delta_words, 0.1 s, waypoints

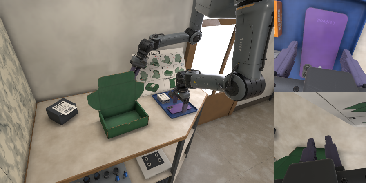R -19 488 914, -39 90 -19, 84 44 32, 20. L 284 623 780, 7 100 3, 39 0 -92, 85. Base. Camera 1449, 1 56 83, 100 -3 0

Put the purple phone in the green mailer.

L down 7 tipaway 0 close 5 B500500500
